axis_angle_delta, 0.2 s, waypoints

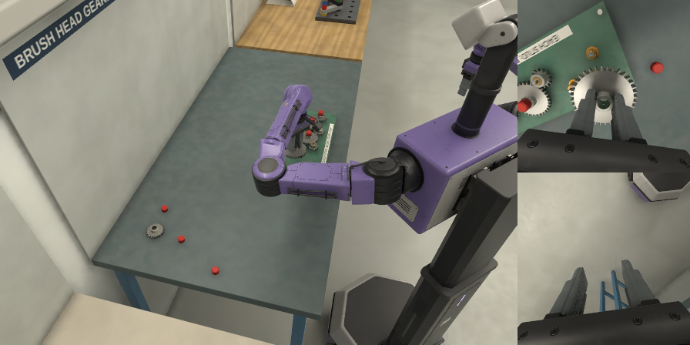R 363 -490 181, 0 0 -100, -9 100 0, 50. L 494 220 110, -1 0 -100, -16 99 0, 25. Base. Camera -385 858 1063, 62 -34 -71, -50 -87 -1

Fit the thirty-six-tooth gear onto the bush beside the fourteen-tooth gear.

right position: 0.0 0.0 0.0; rotation: 1.00 0.01 0.06 0.1
left position: 2.3 -4.6 -1.3; rotation: -0.10 -0.21 0.97 2.1; gripper: 0.0
base: 0.0 0.0 0.0
